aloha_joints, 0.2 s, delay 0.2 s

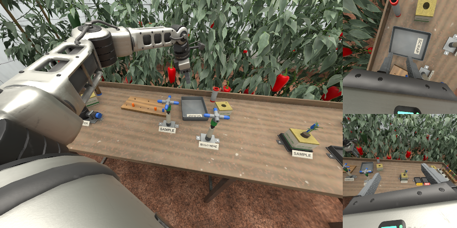R joints 37 75 43 143 -83 94 18, 296 -289 491, 93 24 -29, 33 -88 35, 110. L joints 101 39 -103 62 -78 69 -38, 631 271 211, 31 -15 -94, -83 -52 -20, 37. Torso joints 463. Base. Head 32 44. Camera 110 44 490, 61 39 -69, 54 -84 0
[1.764, 0.673, -1.798, 1.077, -1.366, 1.196, -0.663, 0.34, 0.638, 1.302, 0.757, 2.489, -1.440, 1.643, 0.323, 1.00, 0.463, 0.000, 0.000, 0.000, 0.565, 0.765]

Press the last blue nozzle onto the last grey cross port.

[1.627, 0.985, -1.749, 1.273, -1.231, 1.057, -0.853, 0.34, 0.636, 1.299, 0.758, 2.492, -1.442, 1.646, 0.323, 1.00, 0.463, 0.000, 0.000, 0.000, 0.564, 0.765]
